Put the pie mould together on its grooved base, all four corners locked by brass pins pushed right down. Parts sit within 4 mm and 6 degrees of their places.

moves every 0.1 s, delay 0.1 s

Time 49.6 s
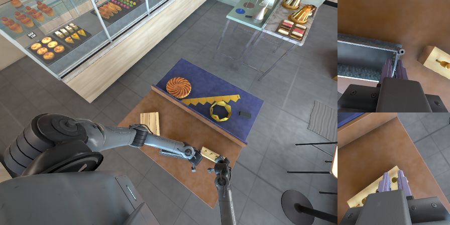C566 R603736262544584531558500419013e559645169 L544740275504597526599500483018e465646283

hold
R500498500 L500497500
R500485500500500500496 L497483502
R500471500 L493469505
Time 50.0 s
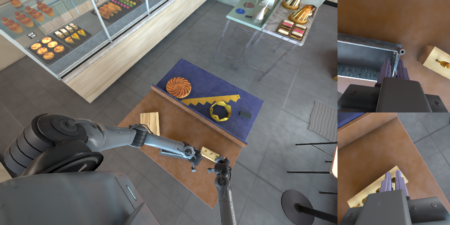C566 R603735262544584531559500419012e560645167 L544738275504597526599500483018e463647284

R499462501e508495482 L480470515
R495459501500499500500e508494483 L468478525
R481461503500495501500 L460487530
R466467505500492501500 L458492530
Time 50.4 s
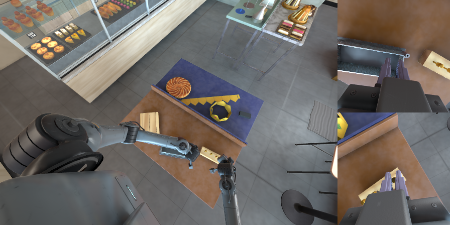C566 R601718262543584532560500420012e562643159 L534727283505597525599500483018e446648289

R454479507500489500500 L458495530
R447491509499486500500 L459495531e460493513
R445498508499486500500 L459494531
R445500508500486500500 L459494531
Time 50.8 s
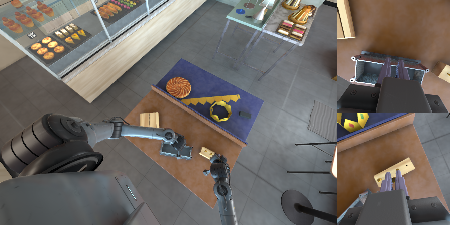C566 R580710265536585539573499432012e561643156 L516724296505597526599500483018e427645294

R443501508500486500500e501500504 L458495530
R443500509500486500500e501500508 L459495530
R444500509499486500500e499502510 L460494531
R444500508499485500500 L460494531
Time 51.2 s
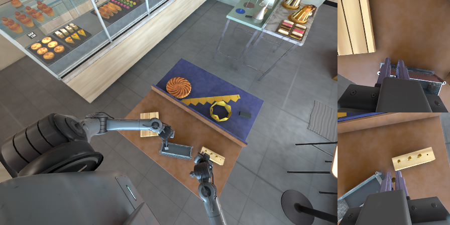C566 R555710269528585545586499449012e561643159 L498721309505597526599500483018e411639296

R444500507500485500500 L460495530e470478512
R444500507500486500500 L460495530e471474516
R445500508499486500500 L460494531
R444500508499486500500 L459494530
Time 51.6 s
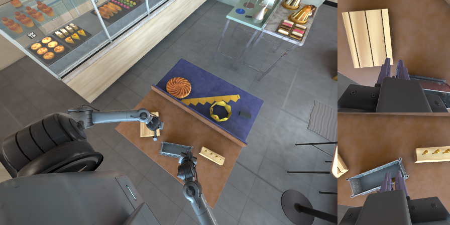C566 R530710272517585550595498470012e558645166 L480719323505597526599500483018e397628302

R443500507500486500500 L460494529
R443501507500486500500 L463495528
R444502507499486500500 L472496522
R446504506499486500500e483504523 L481497514e492482509
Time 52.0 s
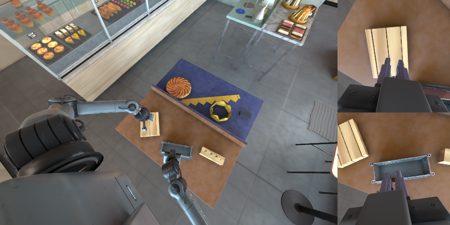C566 R505711275507585552600498491012e552648175 L463717335504597526599500483018e388616307

R456510504500489500500 L491499506
R469515504500492500500 L498500502
R484511501500495500500
R495504500
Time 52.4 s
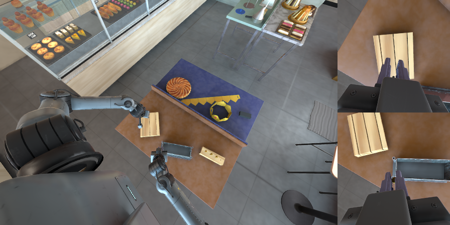C566 R488715277499586552600497506012e546649182 L459716338505597526599500483018e387613308

hold
hold
R500504500500500501500
R500509500501500501500
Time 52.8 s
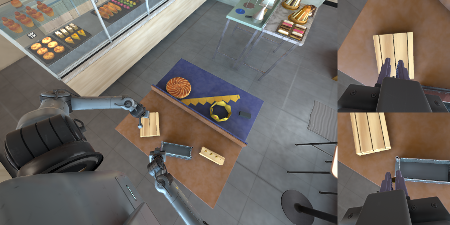C566 R487716277499586552600497507012e546649181 L459716338504597526599500483018e387613308

R500511500
R500510500
R501514499
R502518499
